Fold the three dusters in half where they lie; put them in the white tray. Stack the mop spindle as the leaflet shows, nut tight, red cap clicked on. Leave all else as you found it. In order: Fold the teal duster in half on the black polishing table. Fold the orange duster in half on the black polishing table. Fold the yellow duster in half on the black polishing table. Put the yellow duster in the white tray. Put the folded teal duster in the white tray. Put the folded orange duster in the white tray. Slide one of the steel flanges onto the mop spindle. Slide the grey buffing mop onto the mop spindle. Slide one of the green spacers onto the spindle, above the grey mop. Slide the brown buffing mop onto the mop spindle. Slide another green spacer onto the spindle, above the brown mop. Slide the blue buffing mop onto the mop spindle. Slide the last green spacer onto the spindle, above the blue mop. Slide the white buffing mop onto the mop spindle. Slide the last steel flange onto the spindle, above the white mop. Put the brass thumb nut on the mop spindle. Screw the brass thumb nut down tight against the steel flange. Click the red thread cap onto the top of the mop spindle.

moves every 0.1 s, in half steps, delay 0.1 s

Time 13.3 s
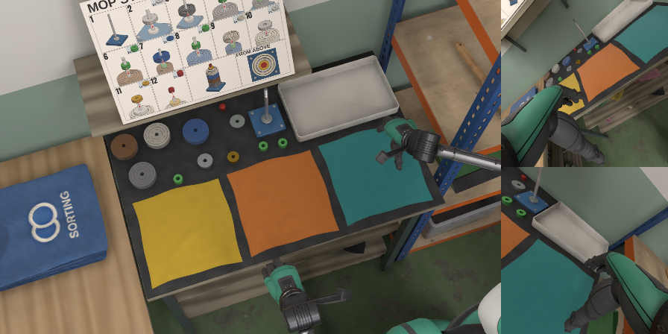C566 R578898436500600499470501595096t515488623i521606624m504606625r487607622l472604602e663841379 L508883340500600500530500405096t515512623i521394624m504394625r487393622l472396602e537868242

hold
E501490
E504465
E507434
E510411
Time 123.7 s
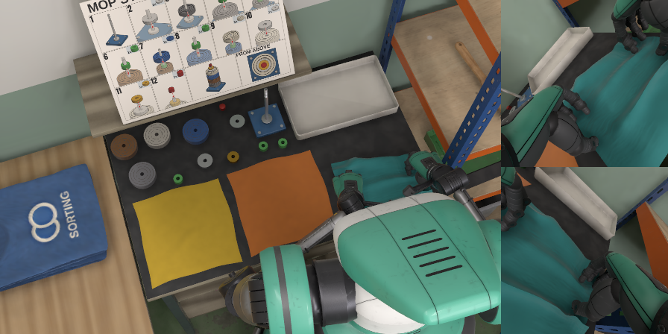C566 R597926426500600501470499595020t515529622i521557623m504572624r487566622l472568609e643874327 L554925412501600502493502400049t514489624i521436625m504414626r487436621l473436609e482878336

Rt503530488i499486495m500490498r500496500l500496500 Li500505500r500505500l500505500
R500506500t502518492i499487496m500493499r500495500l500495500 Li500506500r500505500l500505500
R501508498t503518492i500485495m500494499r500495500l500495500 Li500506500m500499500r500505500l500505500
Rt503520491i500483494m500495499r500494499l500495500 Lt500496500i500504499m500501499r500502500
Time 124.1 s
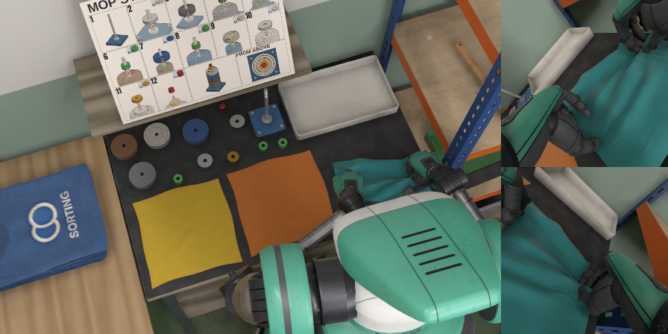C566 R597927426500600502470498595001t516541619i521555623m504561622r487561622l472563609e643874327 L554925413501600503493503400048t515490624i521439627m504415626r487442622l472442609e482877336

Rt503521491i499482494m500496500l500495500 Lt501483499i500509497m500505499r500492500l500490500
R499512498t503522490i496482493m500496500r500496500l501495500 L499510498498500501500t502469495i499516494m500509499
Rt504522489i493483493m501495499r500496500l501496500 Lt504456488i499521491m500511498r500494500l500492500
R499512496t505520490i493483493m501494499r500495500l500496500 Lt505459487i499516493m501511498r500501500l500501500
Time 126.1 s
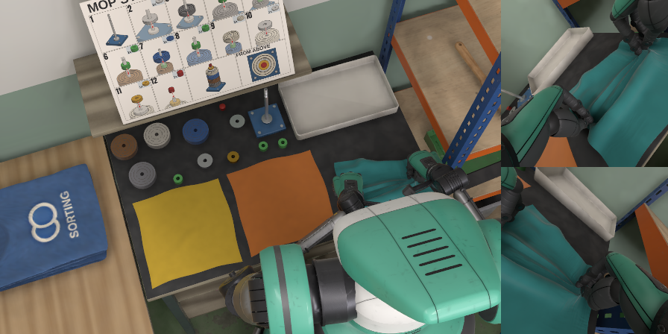C566 R597926426499600502470498595000t511546620i522550626m503558625r487548622l472549609e643874327 L554926413501600503493503400000t510452623i521453624m504435624r487453622l472451610e482878336

Rm502489495 Lt508480489i498510495m500506498
Lt509466481i498518491m501511497r500498500l500498500
Rt508526486 Lt510471484
Lt511473485
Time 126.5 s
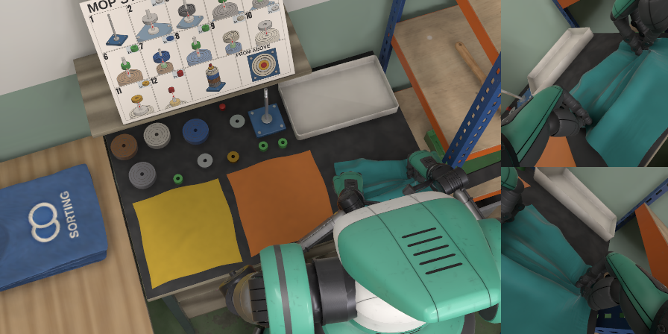C566 R597926427499600502470498595000t511546620i522550626m504558625r487548622l472549609e643874327 L554926413500600503493503400000t510445620i520455624m504437624r487449622l472447610e482878336

Lm500509497
R500500500 L500502500
R500496500 L500498500
R500492500 L498494499498500499500
R500486500498500499500 L498488499498500499500
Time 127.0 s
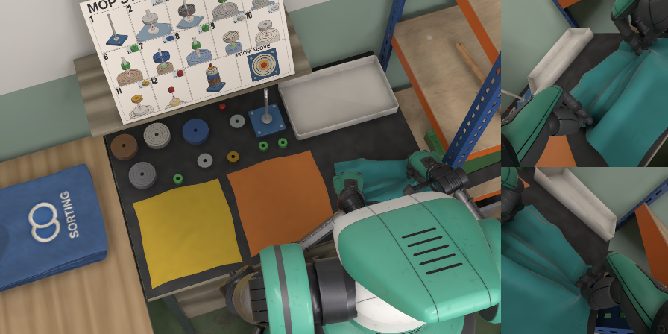C566 R597925426499600502470498595000t511546621i522551626m504558625r487548622l472549609e643874327 L554925413500600503493503400000t510444620i520455624m504437625r487450622l472448609e482878336

R498484499 L500484500498500501500
R498484501 L501482498498500501500
R500484500498500499500 L501482498
R500484500 L498484499498500499500
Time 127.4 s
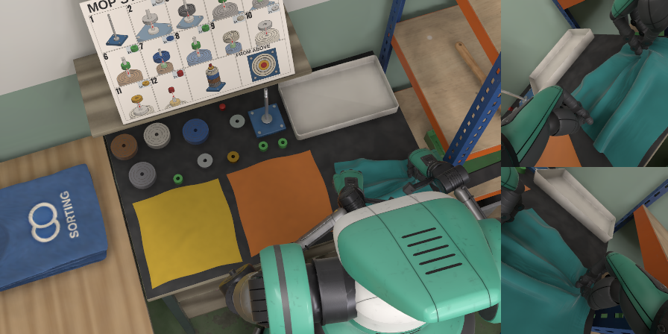C566 R597922426499600501470499595000t511546621i522551626m504558625r487548622l472549609e644874328 L554922413500600501493501400000t510444620i520455624m504437625r487450622l472448609e482877337

R500486500 L500484500498500499500
R500488500 L500488500t509479487i499513493l500499500
R500490500498500499500 L500490500498500501500t507487493i499508495m500506498
Lt506494498i501503497m500504499
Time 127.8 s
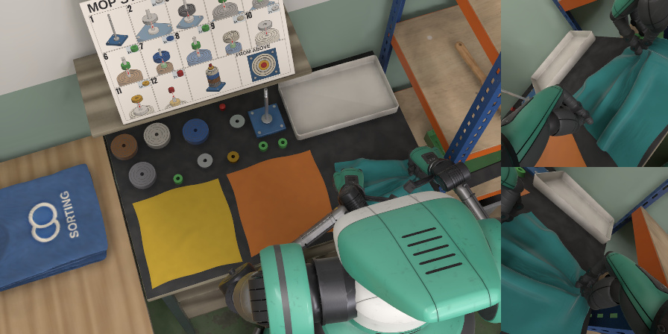C566 R596919426500600500470500595000t511546621i522551626m504558625r487548622l472549609e644874329 L553919413500600500493500400000t510444620i520456623m504437625r487450622l472447609e482877338

Lt505502502i502498499m500501500
Lt505508504i503495500m500499500
Lt503508504i501495501
Lt503509503i502496501m500499500r500497500l500498500
